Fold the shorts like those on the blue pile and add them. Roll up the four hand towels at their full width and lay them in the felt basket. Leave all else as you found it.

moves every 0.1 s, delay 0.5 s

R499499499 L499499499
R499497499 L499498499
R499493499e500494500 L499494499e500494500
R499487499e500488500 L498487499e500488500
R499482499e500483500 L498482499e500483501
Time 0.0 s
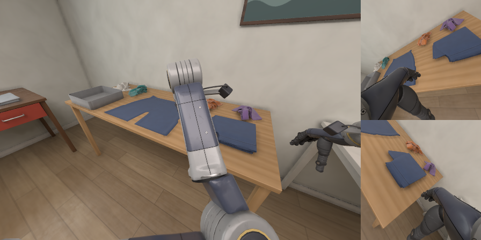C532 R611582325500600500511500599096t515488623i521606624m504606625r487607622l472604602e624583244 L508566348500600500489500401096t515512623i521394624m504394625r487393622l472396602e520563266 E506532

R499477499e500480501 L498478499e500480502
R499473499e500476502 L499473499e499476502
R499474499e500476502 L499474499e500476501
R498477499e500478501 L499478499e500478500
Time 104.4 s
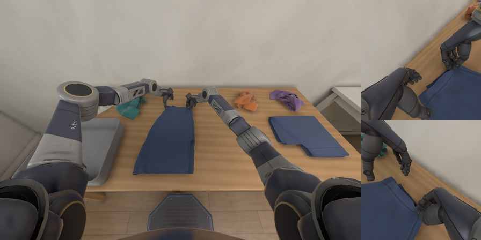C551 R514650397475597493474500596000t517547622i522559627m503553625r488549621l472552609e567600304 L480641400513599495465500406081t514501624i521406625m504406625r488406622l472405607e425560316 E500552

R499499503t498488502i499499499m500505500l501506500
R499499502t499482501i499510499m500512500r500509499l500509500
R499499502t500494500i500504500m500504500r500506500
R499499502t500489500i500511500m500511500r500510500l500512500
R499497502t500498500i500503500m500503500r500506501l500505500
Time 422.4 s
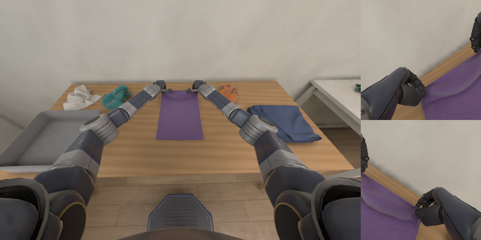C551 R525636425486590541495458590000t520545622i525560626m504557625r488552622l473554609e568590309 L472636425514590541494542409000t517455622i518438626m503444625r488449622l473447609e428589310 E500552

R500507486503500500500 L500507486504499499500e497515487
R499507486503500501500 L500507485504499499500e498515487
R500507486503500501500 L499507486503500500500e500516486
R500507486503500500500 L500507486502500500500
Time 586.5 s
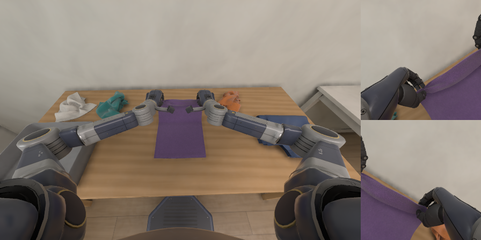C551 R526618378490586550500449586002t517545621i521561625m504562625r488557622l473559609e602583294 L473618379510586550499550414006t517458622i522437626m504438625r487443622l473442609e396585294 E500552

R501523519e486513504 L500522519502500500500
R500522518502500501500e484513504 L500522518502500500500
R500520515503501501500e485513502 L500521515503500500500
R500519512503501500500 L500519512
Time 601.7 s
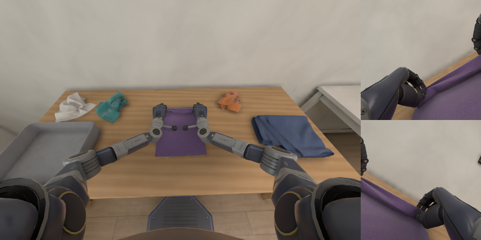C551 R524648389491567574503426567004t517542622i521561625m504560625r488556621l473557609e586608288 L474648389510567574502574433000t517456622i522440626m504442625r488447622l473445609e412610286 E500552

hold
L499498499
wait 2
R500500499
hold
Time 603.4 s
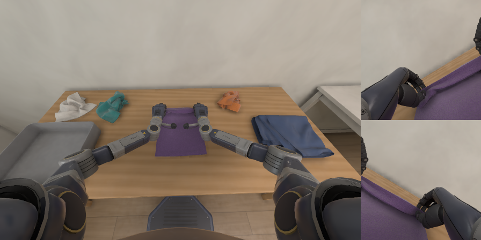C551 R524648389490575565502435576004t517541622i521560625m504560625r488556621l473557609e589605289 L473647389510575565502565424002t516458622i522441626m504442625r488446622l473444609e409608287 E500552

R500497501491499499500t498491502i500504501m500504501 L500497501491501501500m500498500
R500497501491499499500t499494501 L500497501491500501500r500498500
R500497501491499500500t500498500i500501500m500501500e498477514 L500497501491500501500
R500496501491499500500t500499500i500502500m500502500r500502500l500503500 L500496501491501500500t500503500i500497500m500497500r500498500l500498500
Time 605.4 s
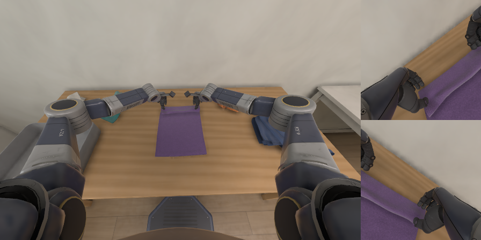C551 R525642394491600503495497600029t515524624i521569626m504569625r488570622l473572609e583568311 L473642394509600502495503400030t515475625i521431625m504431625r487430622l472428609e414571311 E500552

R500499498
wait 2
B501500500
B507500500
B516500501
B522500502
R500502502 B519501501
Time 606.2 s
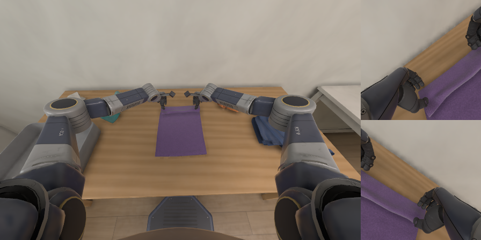C551 R525642394491600503495497600029t515524624i521569626m504569625r488570621l473572609e583568311 L473642394509600502495503400030t515475625i521431625m504431625r487430622l472428609e414570311 E500552

hold
hold
hold
hold
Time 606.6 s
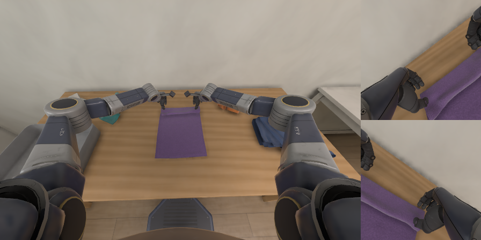C551 R525641395491600503495497600030t515524624i521569626m504569625r488570621l473572609e583569311 L473641395509600503495503400030t515475625i521431625m504431625r487430622l472428609e414570311 E500552

hold
hold
hold
hold
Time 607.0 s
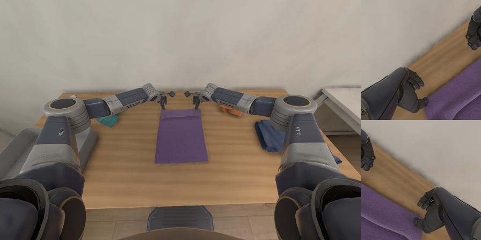C552 R525642393491600502495498600030t515524624i521569626m504569625r488570621l473572609e584568309 L473642393509600502495502400030t515475625i521431625m504431625r487430622l472428609e414570309 E500552

hold
hold
R500506500497500500500 L502506496497500500500
R499513501493500500500 L504512494494501500500
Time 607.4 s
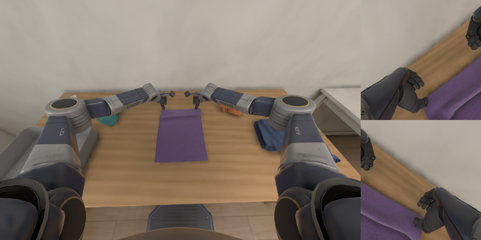C551 R525642394491600502495497600030t515524624i521569626m504569625r488570621l473572609e583569311 L473642394509600502495502400030t515475625i521431625m504431625r487430622l472428609e414570311 E500552

R499515501492499500500 L505514493492501500500
R499513500493499500500t500501500i500499500m500499500r500499500l500499500 L504514494492501501500t500499500i500501500m500501500r500501500l500501500
R499513499493500499500 L503513495493501501500
R500512499494500499500 L501512497494500500500
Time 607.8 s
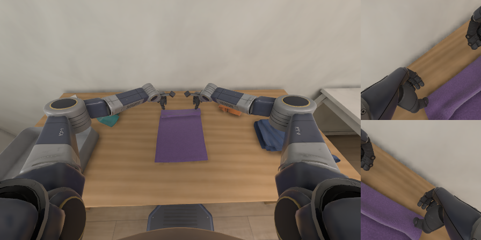C551 R525642394491600502495497600030t515524624i521569626m504569625r488570621l473572609e583568311 L473642394509600502495502400030t515475625i521431625m504431625r487430622l472428609e414570311 E500552

R500508498496499500500 L500508499
L499502499499500500500
hold
L500500499t500501500
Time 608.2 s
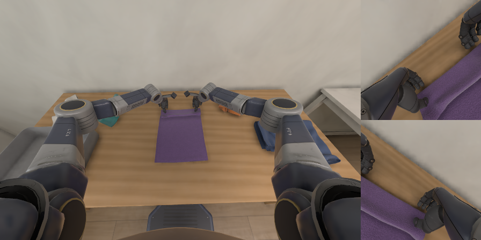C551 R524649394491599490495509599029t515525624i521569625m504569625r488569621l472571609e578572312 L475649391508599490493490401029t515475625i521431625m504431625r487431622l472429609e418573312 E500552

Ri500499500r500497500l500497500 Lt500499500r500503500l500503500
R500500499t501505499i500497499m500498499r500494500l500494500 Lt500494499i500503500m500501500r500506500l500506500
R500500500t500503500i500496500m500496500r500497500l500497500 L500500500499500500500t501490498i500505499m500502500
R500500501499500500500t501503500i500498500m500499500r500496500l500496500 Lt501485496i500508498m500504499r500504500
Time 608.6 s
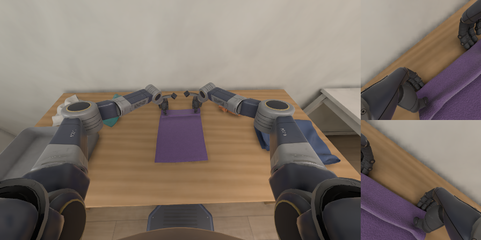C551 R524651394492599485494515599027t515526624i521568625m504568625r488569621l472571609e574575313 L475651391508599485493486401028t515474625i521432625m504432625r487431622l472429609e421575313 E500552

Rt501509498i500496499m500498499r500497500 L500500500499500500500t501484495i500508498m500505499r500502500l500502500
R500500500499500499500t502517496i500492498m500496499r500496500l500496500 L500500501499500500500t501488496r500502500l500502500
R500500500499500499500t501518495i500492498m500495499 L500499501498500500500i500504499m500503499r500502500l500502500
R500500501499500500500t501513496 L500499500498501500500t501495499i500504499m500502499r500502500l500502500
R500500501498500500500t500509497i500496499m500497499r500497500l500497500 L500499500m500502500r500502500l500502500
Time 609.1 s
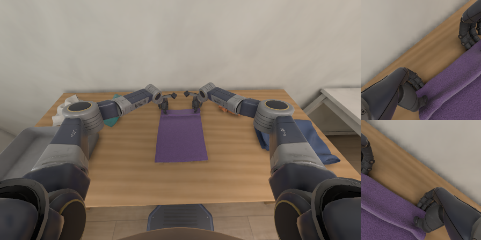C551 R524651395492598485494515599023t515527624i521565625m504566625r488564622l472566609e574575314 L475651392508598485493485401019t515469624i521435625m504434625r487437622l472435609e421575313 E500552

Ri499495499m500497499 L500499499499500500500t500495499i500505499m500502500r500502500
R500499498 L500499499t500494498m500503500r500502500l501502500
Rm500497500r500498500l500498500 Li500506499r500502500
Rt500508497i500494498 Lt500493498r500502500l500502500
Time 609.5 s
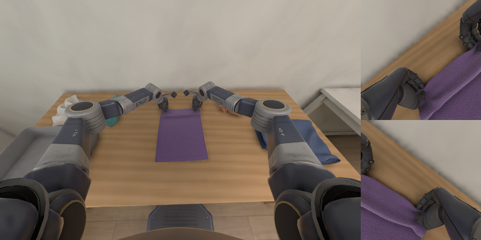C551 R524651395492598482494517598006t516540622i521559624m504562624r488561622l472563609e572575314 L475651392508598482493482402004t516458621i521440624m504438624r487439622l472437609e423576314 E500552

Rm500497499 Li499506498m500503499l500502500
Rm500497499r500499500l500499500 Lt500492497i499507498
Rt501509497m500497499 Lm500503499r500501500l500502500
hold
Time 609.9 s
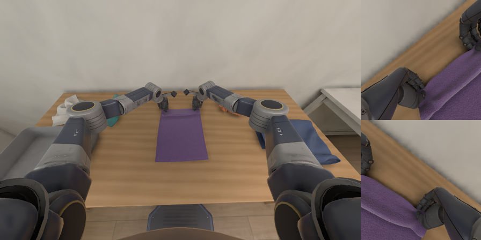C551 R524652395492598481494519598004t516540622i520558624m504561624r488558622l472560609e571575314 L475651392508598481493481402003t516458621i521440624m504439624r488441622l472439609e424576314 E500552

Ri500494498r500499500 Lr500501500
Ri500493498m500497499l501499500 Lm501503499
Lr500501500
Lt501491497
R500498498t500509497r500499500 L500498498
R500492496503501500500 L500491495503500500500
R501486493506501501500m500497499e517489497 L500485492506499500500i500508498m500504499e485488498
R502485490508501501500t500510497l500499500 L500484490508499500500l500501500
R501488489510501500500i499492498 L500486488510499500500r500501500
R500490489510501500500m501496499 L500489488510499499500t501491497i499509497
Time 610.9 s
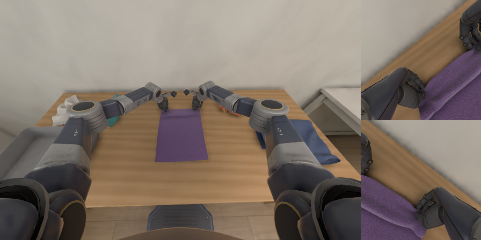C551 R524651395492598481494519598003t516540622i521558624m504559624r488556622l473557609e571575314 L475651392508598481493481402002t516458622i521441625m504441624r488444622l472442609e424576314 E500552

R500491490510500501500r500499500 L500490488510500499500m500503499l500501500
R500493489510500501500t501511496i500491497l500499500 L500492488510500499500r500501500
R500495487510501501500m500495499r500498500 L500494487510499500500
R500495486510501500500 L500494486510499500500m500504499
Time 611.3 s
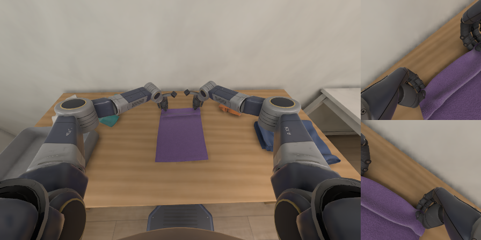C551 R525647393492599488495511599003t516541622i521558625m504559624r488555622l473557609e578571313 L475647390508599488494489401000t516457622i521441625m504442624r488445622l472443609e418571312 E500552

R500495486510501500500t500511496i499490497l500499500 L500494485510499499500t501491497
R500497486510501501500e511510491 L500497485510499499500e489511490
R500499486510501501500 L500499486510499500500i500510496r500501500l500501500
R500500486510501500500t500512496m500495498r500499500l500499500 L500500486510499500500t501491496
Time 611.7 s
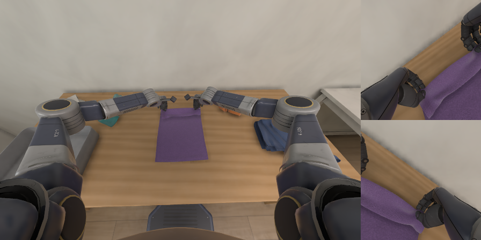C551 R525643390491600504496495600002t516541623i521558625m504558625r488554622l473556609e586568310 L474642386509600504494505400000t516456622i521441626m504442624r488446622l472444609e410570309 E500552

R500500487510501500500 L500500485510499499500
R500502487510501500500 L499502486510499499500
R500504487509501500500t501512495i499489496r500499500l500499500 L499504487509500500500i499511497
R500505487509500501500m501494498 L500505486509500500500
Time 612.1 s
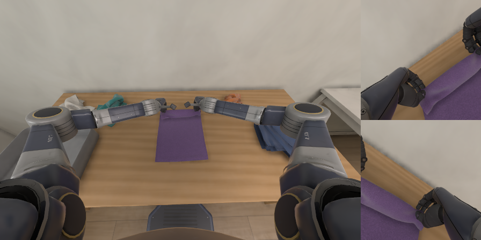C551 R525642385490598520497480598002t516541623i521558626m504558625r488553622l473555609e592572306 L475640381510598520496520402000t516456622i521440626m504442625r488446622l472444609e404573304 E500552

R500505487509500501500e504521486 L500506486509499500500e498520486
R500507485510501500500e502522485 L501508485510499499500e499522485
R500509484511501500500e500524484 L500511485511499499500m500505498
R500508487508501501500 L500511487508499500500
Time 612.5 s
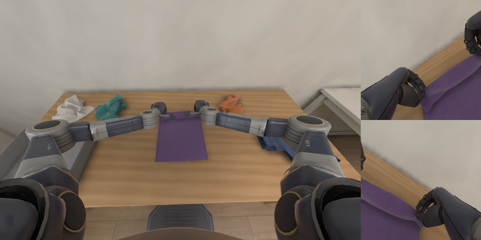C551 R525642380491594533499467594002t516541623i521558626m504558626r488552622l473554609e596580300 L474640376510594533498533406000t516456622i521440625m504442625r488447622l472445609e400582298 E500552

R499506491504500501500 L500508491504500500500
L500504495
L500501498
R500499499
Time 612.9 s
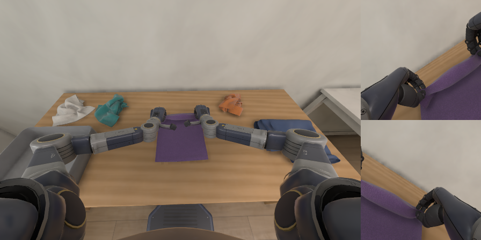C551 R524644374490588547500453588001t516542623i521559626m504557626r488552622l472553609e598590293 L474643370510587547499548412000t516456622i521441626m504442625r488447622l472445609e398592291 E500552

hold
hold
R501499499504501500500t500511496 L499499499504499500500t501492497i499510496m501504498
R502499499507501500500t500504499i500493498m500497499r500503500l500503500 L498499499507499500500t500493498i499509497
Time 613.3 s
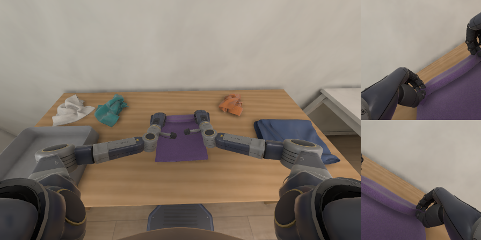C551 R524647371490584554501446584001t516542623i521559626m504557626r488552622l472553609e598596289 L474647366511583554500555416000t516456622i521441626m503443625r488447622l472445609e399598287 E500552

R502499499500500500500t499497501i500498499m500500499r500506500l500506500 L498499499500500500500t500497500i499507498m501502499r500499500l500499500
R501498499491499499500t499491501i500502499m500503499r500508499l500509500 L499498499491501500500t500505502i500502499m500499500r500495500l500495500
R500498499488499499500t498491501m500504499r500507500 L500498499488501500500t499510502i500499499m500497500r500492500l500494500
R500498499489499500500t499492501i500504500m500504500r500505500l500505500 L500498499489501501500t499511502m500497500l500493500
R500496499489499500500i500504500m500504500r500504500l500504500e501479513 L500496499489501501500t499511501i500495500m500495500r500493500l500493500e498480515
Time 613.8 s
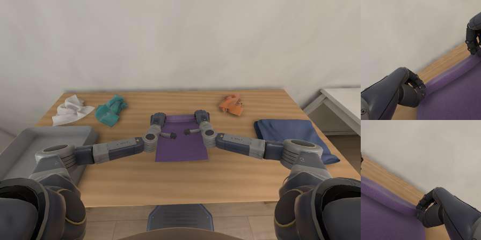C551 R524647371490582556501444583001t516542623i521559626m504557626r488552622l472553609e598597288 L474647366510582556500556417000t516456622i521441626m503443625r488447622l472445609e399599286 E500552

R500494499489499499500t500496500i500505500m500504500r500505500l500505500e500476515 L500495499489501501500t500506500m500497500r500496500e498478515
R500495499490499499500e500479513 L500495499490501501500t500505500i500495500m500496500r500495500l501495500e500480513
R499495499491499500500t500498500m500503500r500503500l500503500e499481511 L500494499491501500500m500497500e500481511
R500493500490499500500l500502500 L501493500490501500500l500497500e501478513
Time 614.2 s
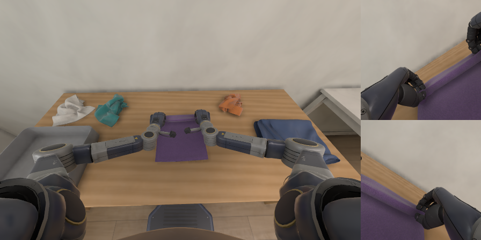C551 R525646371490586551501449586008t516536624i521559625m504559625r488558621l472560609e599594290 L474646366511585551500551414002t516459623i521441626m504442625r488445622l472442609e398596288 E500552

R500491502489499499500t500499500i500501500r500502500l500502500 L500491502489501501500t500502500i500498500m500498500r500498500l500498500
R500490503489499499500t500499500 L500490503489501501500
R500490503490499500500 L500491503489501501500
R500493501493499500500 L500494501
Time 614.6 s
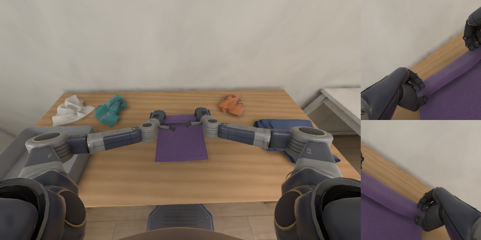C551 R525645370490593534499465594021t515529624i521565625m504564625r488565621l472567609e599585295 L474645365510593534498535406019t515470624i521437625m504437625r488436622l472434609e397588293 E500552

L500497499498500500500
hold
R500500499
R500501501499500500500t500496500i500504500m500504500r500504500l500504500 L500500501499500500500t500504500i500496500m500496500r500496500l500496500
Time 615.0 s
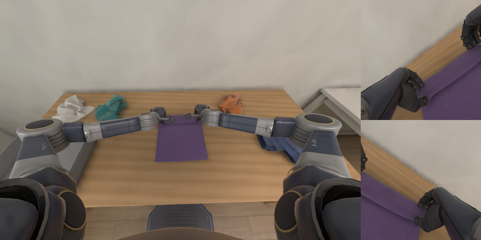C551 R525643370491597521497479598023t515528624i521566625m504566625r488567621l472569609e598575300 L474642366510597521496521402024t515472624i521434625m504434625r488433622l472431609e398577298 E500552

R500503510494500499500t500495500i500506500m500506500r500505500l500505500 L500503512494501500500t500505500i500495500m500495500r500495500l500495500
R499505520488499499500m500505500e480484517 L501506523488501501500l500495500e519483519
R498506525485499499500e474485519 L502506528485501501500e526483523
R498506524486499500500t501500500i500499500m500499500r500499500l500499500e474494517 L502506527486501501500t501499500i500501500m500501500r500501500l500501500e527490519
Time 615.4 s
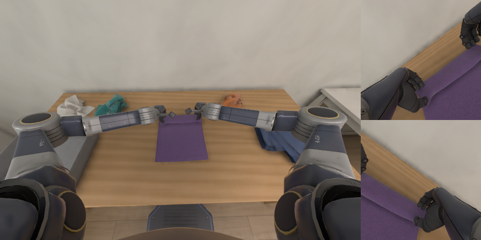C551 R525641371490599512496487599024t515527624i521566625m504566625r488567622l472569609e598571302 L474641366509599513495513401025t515473624i521433625m504434625r487433622l473431609e398574300 E500552

R498510513490499500500l500499500e481504510 L502509516490501500500m500501500r500501500l500501500e520501512
R499514503494499500500t500502500i500498500m500498500r500498500l500498500e488509505 L501514504494501500500i500502500m500502500r500502500l500502500e513509506
R500515498495500500500t500505499i499500500m499500500 L500516498495501500500t500495500r500506500l500505500e509510503
R500513498495500500500t500501500i500499500m500499500 L500513498495500500500t500499500r500501500l500501500e509508503
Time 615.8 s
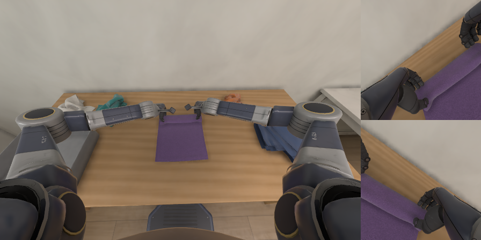C551 R525642374491599506496494600032t515524624i521570625m504571625r488571622l472573609e594568306 L474642370509599506495507400032t514477624i521429625m504430625r487429622l473427609e402570304 E500552

R500509499t500504499r500495500l500495500 L500508499e506505502
Rt500498500r500499500l501500500
Rr500501500l500501500 L500500499t500502500
hold
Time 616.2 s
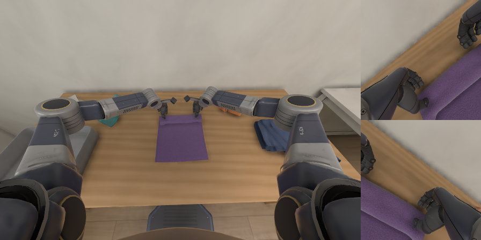C551 R524647381492599486494513599032t515523624i521570625m504570625r488571622l472573609e585568310 L475647378507599486493487401032t515477624i521430625m504430625r487429622l472427609e411569309 E500552

Rt500501501i500498500m500498500r500499500l500499500 Lt500499500i500502500m500502500r500502500l500502500
R500500499500500500500t500503500i500499500m500499500r500495500l500495500 L500500499499500500500t500496500m500501500r500506500l500506500
R500500499499500500500t500501500i500498500m500497500r500497500l500497500 L500500500t500498500i500502500m500503500r500503500l500503500
R500500500t500503500m500499500r500495500l500496500 L500500501499500500500t500497500m500501500r500505500l500505500
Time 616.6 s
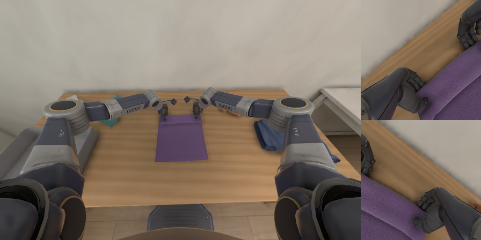C551 R524651381492598482494518598029t515525624i521569625m504570625r488567622l472569609e583570311 L475651378508598482493482402030t515475624i521430625m504431625r487430622l472428609e413571310 E500552

R500501501498500499500t501509498i500496499m500498499r500497500 L500500501499501500500t500492498i500504499m500503499r500503500l500503500
Rt502516496i499493498m500497499l500497500 L500500501498501500500t500499500i500499500m500501500
R500500500498499500500t502517495i499492498m500496499r500498500 L500500501498500500500t500494499i500503500m500502500r500502500l500502500
R500500501498499500500 L500500500498500500500t501489497i500505499m500503499
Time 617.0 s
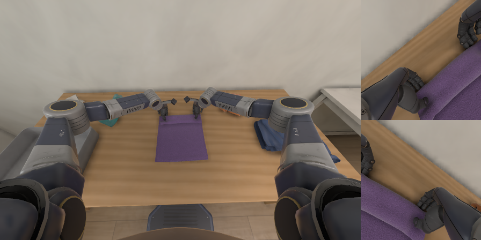C551 R524651381492598481494518598028t515525624i521568625m504568625r488568622l472570609e583570311 L475651378507598481493482402028t515475624i521432625m504432625r487432622l472430609e413571310 E500552

R500501501498500500500m500497499r500498500l500498500 L500500500498500500500t501484495i500509498m500505498
R500501500497500500500t500508498i500496499 L500500501497500500500t501485496r500502500l500502500
R500500500497500500500m500498500 L500500501497500500500m500504499
R500500500498500500500m500498500r500499500l500499500 L500500500498500500500i499507498
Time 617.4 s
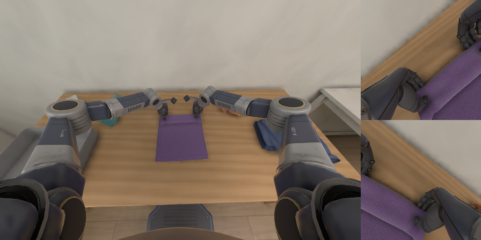C551 R524651381493597479494521598021t515530623i521565624m504566624r488564622l472566609e582570312 L475651378507597479492479403022t515471624i521434625m504434625r487437622l472435609e414572311 E500552

Rt500507498i500495499m500497500r500498500l500498500 Lm500505499r500502500l500501500
Rt500508498 Lt501488496
Li500508498l500501500
Ri500495499m500497499r500498500l501499500
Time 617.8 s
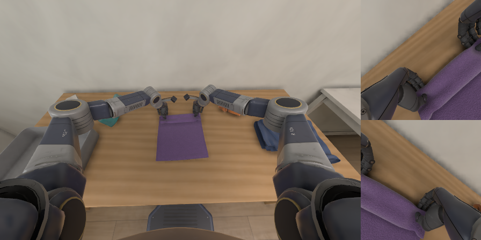C551 R524651382492596475493525597010t517537621i520561624m504563624r488562622l472564609e580571312 L475651379507596475492475403015t516466623i521436625m504436624r487438622l472436609e416572312 E500552

Rt500509497i500494499l500499500
Rm500496499l500498500 Lr500501500
hold
Rt500510497r500499500
Ri500494498r500498500
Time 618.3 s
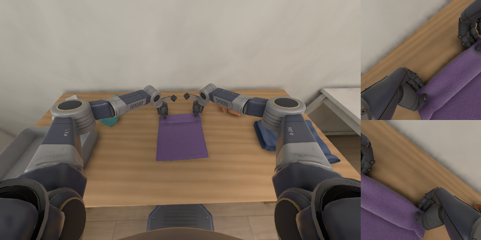C551 R524651382492596473493527596008t517538622i520561624m504562624r488559622l472561609e579571313 L475651379507596473492474404014t516466623i521437625m504437625r487441622l472439609e417572312 E500552

Rm500496499
Rl500499500
R500499498501500500500t500511496 L500499499501500500500l501501500
R501493496507501500500i500493498 L499493496506500500500
R501486492512501500500r500499500 L499486492512499500500
R501485489513501501500m500496499 L499485489513499500500t500488496
R500487489511501501500l500499500e515489494 L499488488511499500500m501503499r500501500e485490493
R500490489510501500500r500499500e511491495 L500490490510499499500i500506498
R501491490510501500500e511496494 L500491490510499499500l500501500
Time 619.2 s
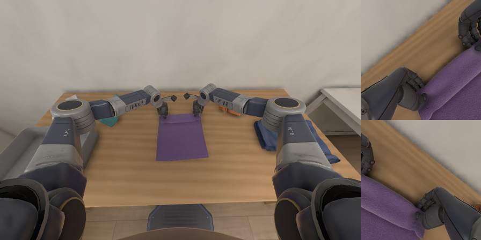C551 R524651382492596473493526596007t517538623i520560624m504560625r488557622l472559609e579571312 L475651379507596473492474404014t516466623i521437625m504437625r487441622l472439609e416572312 E500552

R500492488510501501500i500493498e513500492 L500492488511499499500t500491497
R500493486511501501500m501496498 L500493486511499500500
R500494486511501500500 L500494486511499500500
R500495486511501500500 L499495486511499499500m500503499
